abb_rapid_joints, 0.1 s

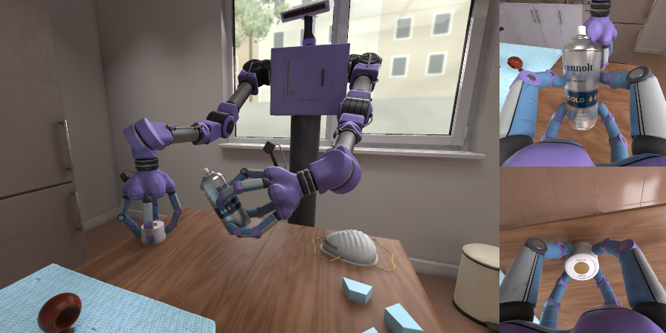R joints 42 15 48 47 -111 -92, 698 -431 32, 0 0 -100, -48 88 0, 57, tips 0 -39 178, 37 0 178, 0 37 179, -40 0 178. L joints 51 -15 22 -139 78 -166, 727 -185 129, 9 -93 -37, -68 -33 65, 83, tips 0 52 177, 49 -7 177, 5 -50 177, -48 5 177. Camera 1252 -22 348, -96 -21 -20, -21 98 0
T_ROB_R: MoveAbsJ [42.4,15.1,47.9,47.5,-111.2,-92.4], vmax, fine, tool0;
T_ROB_R: g_MoveTo 57.1;
T_ROB_R: Set_thumb [0.0,-39.4,178.4];
T_ROB_R: Set_index [36.8,0.1,177.9];
T_ROB_R: Set_middle [0.2,37.3,178.6];
T_ROB_R: Set_ring [-39.6,-0.3,178.4];
T_ROB_L: MoveAbsJ [50.9,-15.1,22.4,-138.8,77.8,-165.5], vmax, fine, tool0;
T_ROB_L: g_MoveTo 82.8;
T_ROB_L: Set_thumb [0.0,52.1,177.3];
T_ROB_L: Set_index [49.5,-6.9,176.6];
T_ROB_L: Set_middle [5.5,-50.3,177.3];
T_ROB_L: Set_ring [-47.6,5.1,176.6];

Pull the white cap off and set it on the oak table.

T_ROB_R: MoveAbsJ [42.5,15.1,47.2,47.0,-110.4,-92.9], vmax, fine, tool0;
T_ROB_R: g_MoveTo 42.3;
T_ROB_R: Set_thumb [0.0,-13.7,166.0];
T_ROB_R: Set_index [4.3,-2.1,160.9];
T_ROB_R: Set_middle [-1.8,1.4,158.7];
T_ROB_R: Set_ring [-3.9,-0.1,160.7];
T_ROB_L: MoveAbsJ [50.9,-15.1,22.3,-138.7,77.9,-165.6], vmax, fine, tool0;
T_ROB_L: g_MoveTo 67.3;
T_ROB_L: Set_thumb [2.0,29.1,169.3];
T_ROB_L: Set_index [21.7,17.3,165.2];
T_ROB_L: Set_middle [-17.9,-21.3,164.3];
T_ROB_L: Set_ring [-21.0,-17.9,164.6];
